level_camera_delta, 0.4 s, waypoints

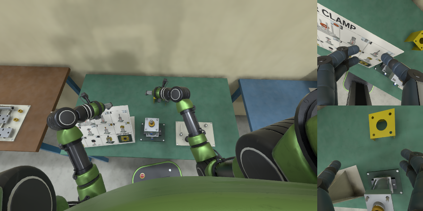R -10 762 443, -18 91 38, 96 25 -15, 109, tips 0 -64 145, 12 62 147, -12 63 147. L -275 660 303, -6 92 40, 88 -14 46, 39, tips 0 29 146, 12 -27 146, -12 -28 146. Base. Camera 1001, 0 89 45, 100 0 0

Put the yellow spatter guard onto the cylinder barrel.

R526623615504502470501t500500500i500500500m500500500 L500500500500500500501t500500500i500500500m500499500 B500500500
